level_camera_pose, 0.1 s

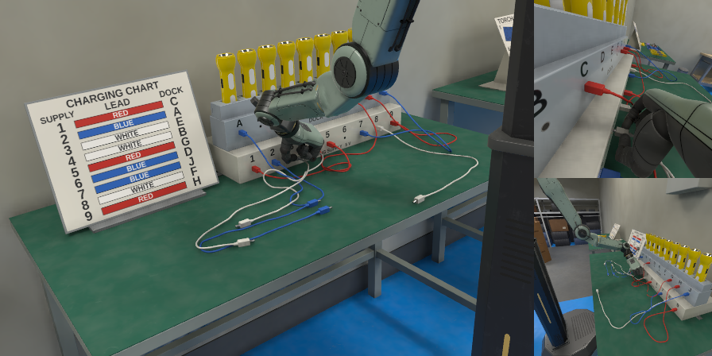R 43 573 1423, -19 91 37, 89 0 46, 0, tips 19 44 127, 24 71 130, 8 54 76, -14 51 67. Base. Camera 599, -3 40 92, 100 7 0
R511643606481591537589500546000t500500500i500500500m500500500r500500500 B500500500

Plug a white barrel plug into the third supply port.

R509643607481591537588500547000t506518490i504481489r500500501
